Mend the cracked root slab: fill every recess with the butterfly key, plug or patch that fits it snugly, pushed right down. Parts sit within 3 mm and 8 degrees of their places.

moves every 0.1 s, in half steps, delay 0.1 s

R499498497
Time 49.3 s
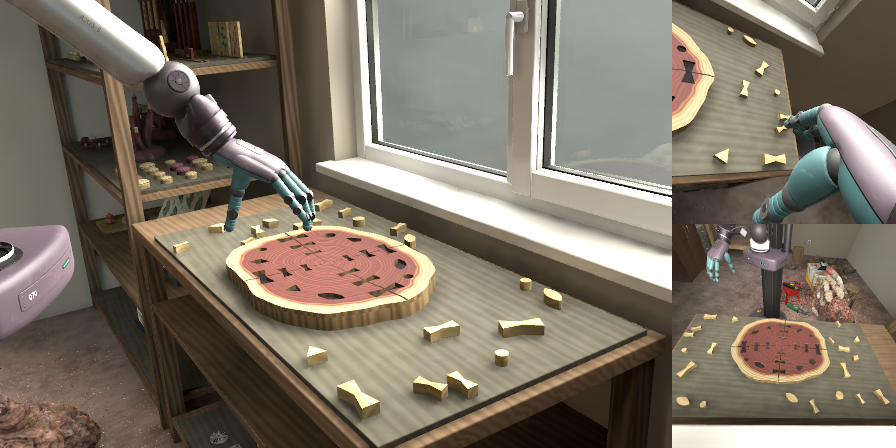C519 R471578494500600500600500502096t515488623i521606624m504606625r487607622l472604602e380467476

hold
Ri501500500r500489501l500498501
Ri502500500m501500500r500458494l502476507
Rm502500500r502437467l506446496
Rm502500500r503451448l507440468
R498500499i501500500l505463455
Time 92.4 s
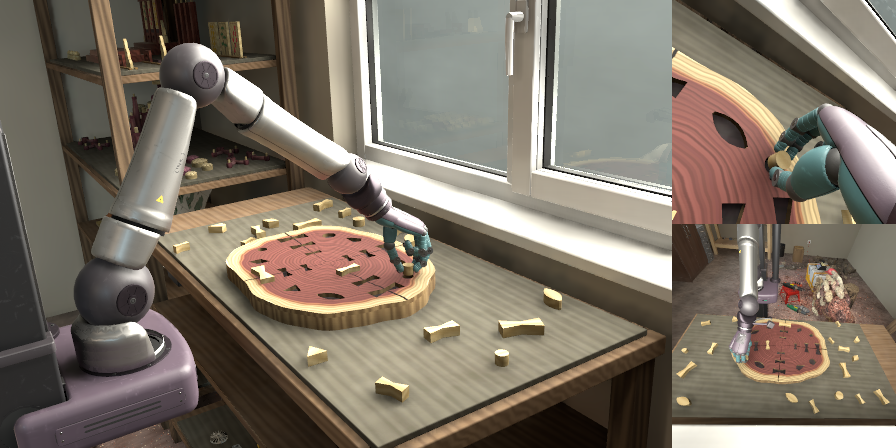C519 R529629567502600497596499526015t515533624i521565625m504563625r490541566l478539560e444525517

R499504496
R499508497
R499510496
R499512497
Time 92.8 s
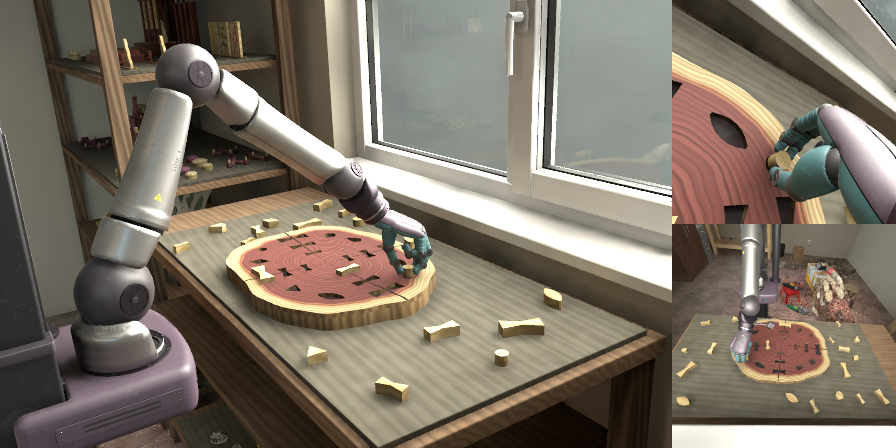C519 R529631567505600498597496523015t515533624i521565625m504563625r490541566l478539560e442525520

R499510497
hold
Ri499498500m499499500
Ri499496500
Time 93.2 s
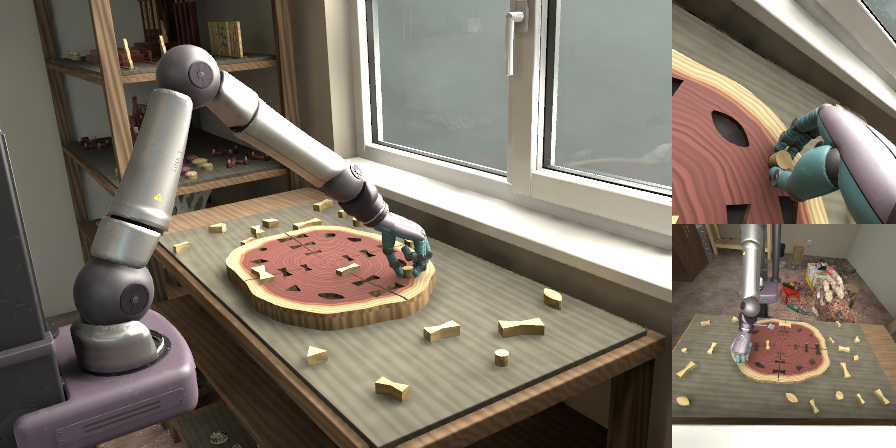C519 R529632567505600498597496523015t515533624i521565625m504563625r490541566l478539560e442526521

Ri499495500
R501504498i499493499m500498500
Ri500491497m501497499
R501502498i500493497m502496499
R499496497
R499492497
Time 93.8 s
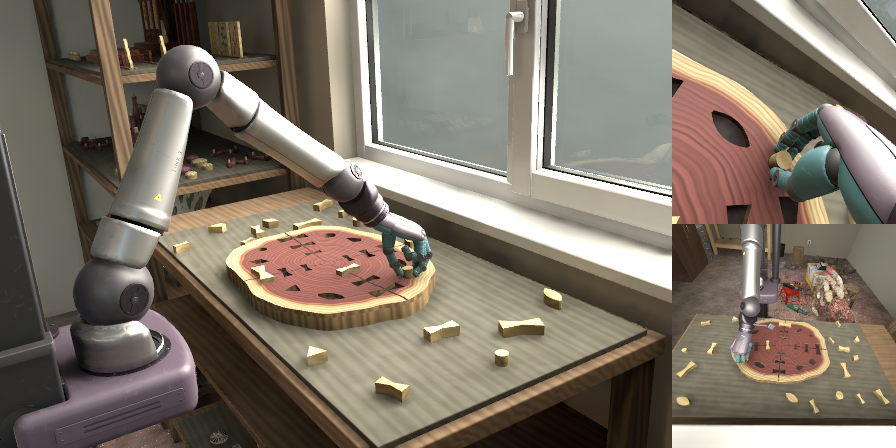C519 R529632567505600498597496523015t514533624i521564626m504563626r490541566l478539560e442526521

Ri500498500m499499499
R499492497m498499499
Ri500496500m498498498
Ri499494498m499496497
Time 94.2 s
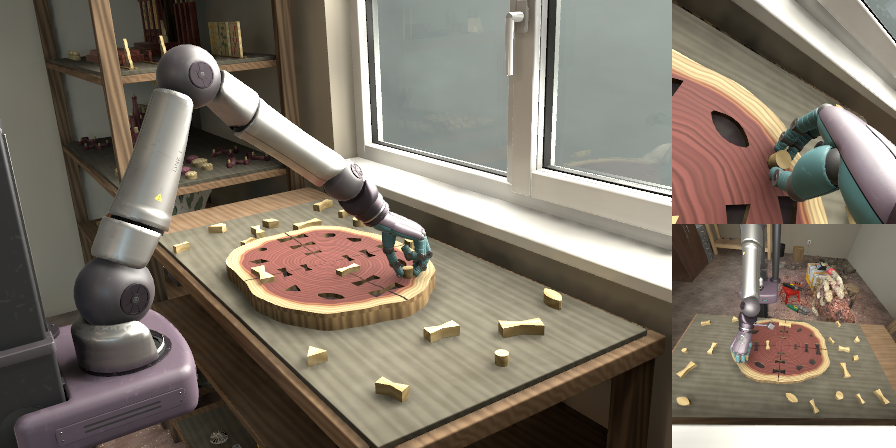C519 R529631567505600498597496523016t515534624i521566626m504564626r490541566l478539560e442526521

Ri499491497m500495497
Rm502495498
hold
R499498497502502501500
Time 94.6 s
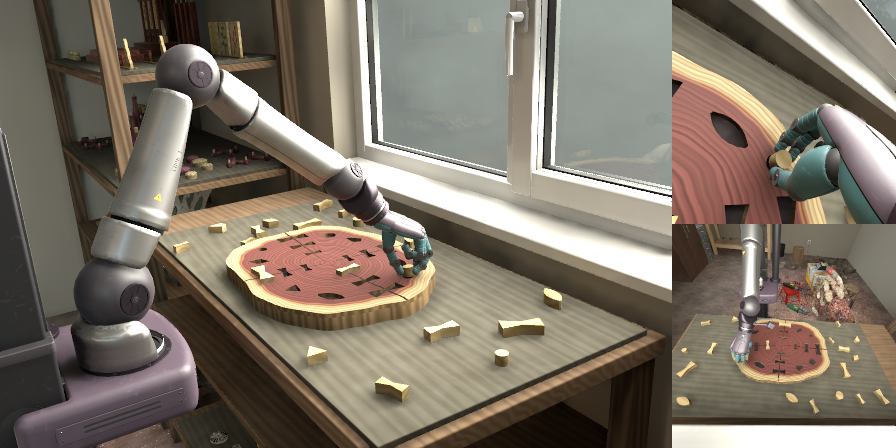C519 R529631567505600498597496523014t514534624i521565626m503562624r490541566l478539560e442525521

R499498496511506506500i500499500m501500502
R499496496519508511500i500498500m501501503
R500498494519508511500i500496499
R499500496i500493498m500498500
